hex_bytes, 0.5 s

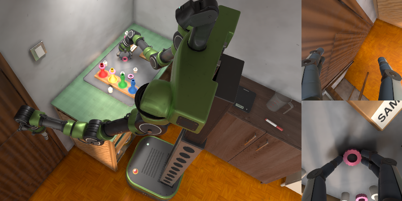R -89 1303 1229, 0 100 0, 98 0 20, 44, tips 0 -31 146, 12 30 147, -12 30 147. L -551 1180 499, -47 88 9, 86 48 -17, 126, tips 0 75 145, 12 -74 147, -12 -74 147. Base. Camera 1325, 8 84 54, 100 -9 0

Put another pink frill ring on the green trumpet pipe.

7D57FA6D5800800800CDE80083D7EC8007D77F78007D57F7800800800800800800000800800800800800800800800800800800800
